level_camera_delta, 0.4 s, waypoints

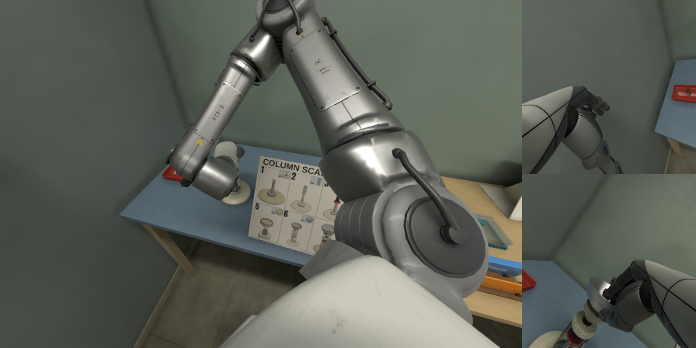R -114 395 461, 0 86 50, -2 -50 86, 2, tips 17 40 134, 26 59 135, 7 58 136, -11 46 60. L -532 142 240, 0 100 0, 64 0 -77, 104, tips 9 10 133, 25 -112 135, 6 -113 135, -11 -113 131. Base. Head -39 44. Camera 614, 0 70 72, 100 0 0

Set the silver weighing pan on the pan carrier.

R500500500499499501524t498488499i500513500m499514499r500499508 L500500500 B500500500
